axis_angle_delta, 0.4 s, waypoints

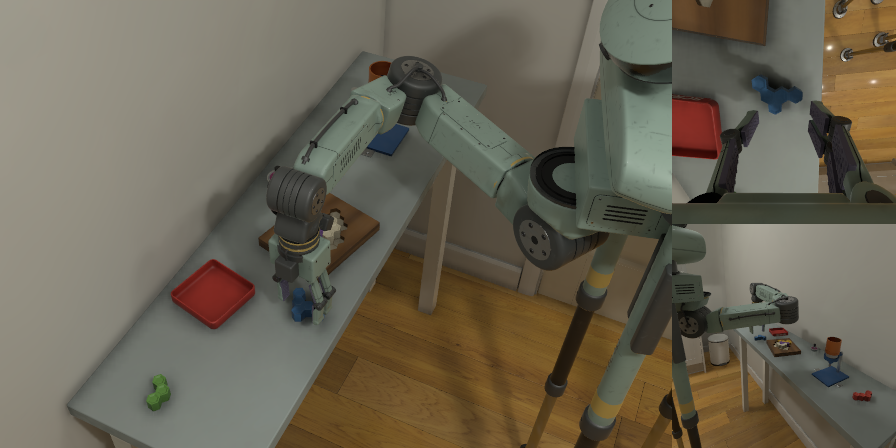R 620 99 61, 0 -1 -100, -93 36 0, 64. Base. Camera 410 905 1091, 13 -69 -71, -98 -19 0

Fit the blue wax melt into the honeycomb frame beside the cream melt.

position: -0.1 0.1 -2.4; rotation: 0.34 -0.13 0.93 0.8
base: 0.0 0.0 0.0
